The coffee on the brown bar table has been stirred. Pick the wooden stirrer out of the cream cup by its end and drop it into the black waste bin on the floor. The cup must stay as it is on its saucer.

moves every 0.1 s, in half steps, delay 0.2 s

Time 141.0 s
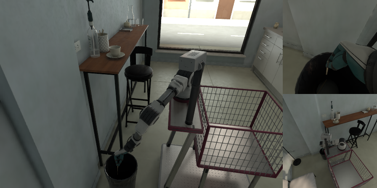C532 R456806477488589456401494515000t515539625i517550625m506545563r490543556e516676470

R500494500t500499500i500501500
Rt500498500i500502501
R500492500t500496500i499505501
R502484501t501490499i498516501m500499503r500499503
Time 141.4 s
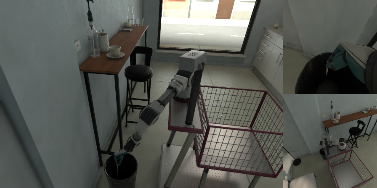C532 R456806477488589456401494515000t515537625i517550625m506545563r490543556e515676470

R503472499t501476498i498528499m500499506r500499505
R504458500t500471499i499532498r500499505
R507446504t500481500i500523499r500499505e501456485
R515432510i500510500m500500506r500499504e505444482
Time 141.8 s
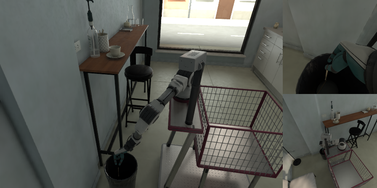C532 R456802477488589456401494515020t516521624i515570626m506544567r490542560e515671468

R526422515t500499500r500498504e505434482
R539422520e506434483
R546430524m500500502e510444485
R544442524r500500501e510456489
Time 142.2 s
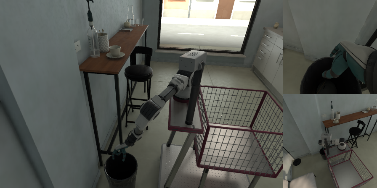C532 R459789479488589456401494515042t515508624i515586625m506543572r490541564e516661465

R538452522e508466493
R532462516e505474494
R525474513
R512486506
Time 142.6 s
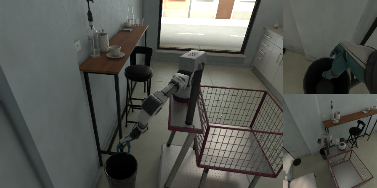C532 R468777484488589456401494515042t515508624i515586625m506543574r490540566e518651462

hold
hold
hold
hold
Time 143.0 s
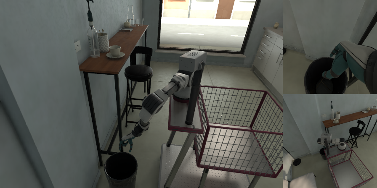C532 R471773485488589456401494515042t515508624i515586625m506543574r490540566e519648462

hold
hold
hold
hold
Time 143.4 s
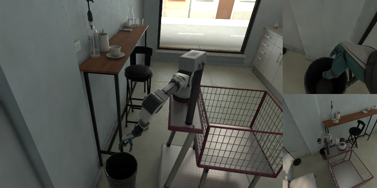C532 R471773485488589456401494515042t515508624i515586625m506543574r490540566e519648462

R502496501
hold
hold
hold
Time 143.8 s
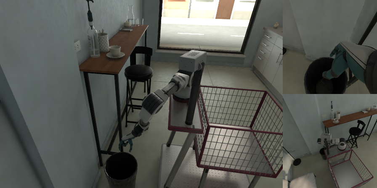C532 R471773485488589456401494515042t515508624i515586625m506543574r490540566e519648462

hold
hold
hold
hold
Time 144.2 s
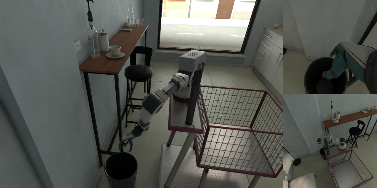C532 R471773485488589456401494515042t515508624i515586625m506543574r490540566e519648462

hold
hold
hold
hold
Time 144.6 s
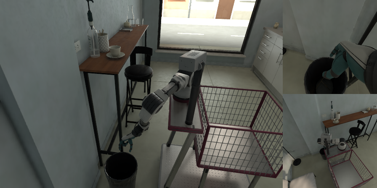C532 R471773485488589456401494515042t515508624i515586625m506543574r490540566e519648462

done
